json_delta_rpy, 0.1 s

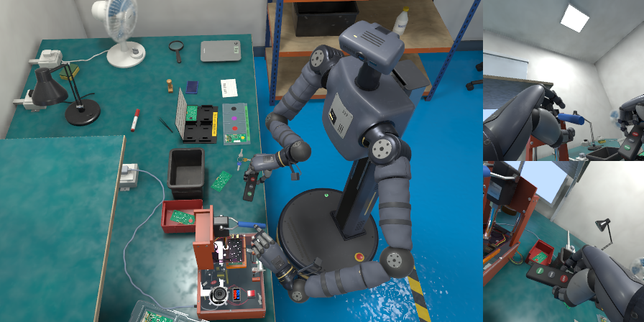R 446 17 219, 38 -4 -92, 87 -32 37, 20, tips 16 22 124, 16 69 125, 6 45 63, -10 43 56, -22 42 51. L 507 259 292, 20 -96 -18, -33 11 -94, 27, tips 15 -18 124, 15 -76 125, 7 -43 74, -10 -40 66, -22 -39 60. Base. Camera 760 839 1542, -19 -56 -81, -95 32 0

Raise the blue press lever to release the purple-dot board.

{"right": {"grip": 0.05}, "left": {"position": {"x": 1.7, "y": -8.2, "z": -0.7}}}
